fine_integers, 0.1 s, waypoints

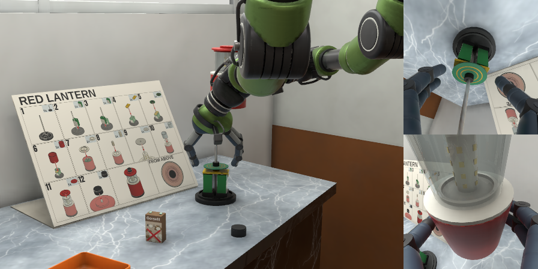R 679 -301 904, 81 50 -31, 52 -85 0, 89, tips 0 -53 146, 12 53 146, -12 53 146. L 570 -131 764, 26 -34 -91, 67 73 -8, 78, tips 0 46 146, 12 -45 147, -12 -54 147. Base. Camera -336 787 1095, 70 -68 -21, -69 -72 0
67926,-30088,90444,-22278,-6290,-16123,8870,0,-5272,14551,1152,5289,14602,-1152,5328,14606,56962,-13138,76358,9735,25719,-3228,7841,0,4622,14572,1151,-4482,14721,-1151,-5376,14691,0,0,0

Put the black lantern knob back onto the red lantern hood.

67888,-30076,90510,-22280,-6288,-16127,7380,0,-1773,14150,1151,2547,14429,-1151,2578,14406,54272,-10354,79192,4459,27156,-4019,8108,0,4815,14559,1151,-4771,14704,-1152,-4976,14691,43,-68,-8
